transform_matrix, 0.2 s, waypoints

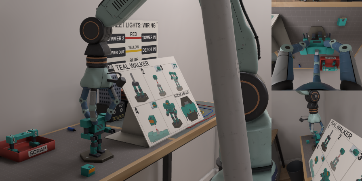R 353 107 125, 3 0 -100, 48 87 1, 48, tips 0 -31 146, 28 16 147, -28 16 147. Base. Camera -304 788 370, 59 -79 -17, -80 -60 -1
matrix: -0.874 0.485 0.032 0.353 0.485 0.874 -0.002 0.107 -0.029 0.014 -0.999 0.125; gripper: 0.048; thumb: 0.000 -0.031 0.146; index: 0.028 0.016 0.147; middle: -0.028 0.016 0.147
base: 0.000 0.000 0.000

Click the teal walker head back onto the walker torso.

matrix: -0.882 0.470 0.032 0.352 0.470 0.883 -0.001 0.110 -0.029 0.014 -0.999 0.146; gripper: 0.035; thumb: 0.000 -0.025 0.145; index: 0.021 0.012 0.145; middle: -0.019 0.011 0.144
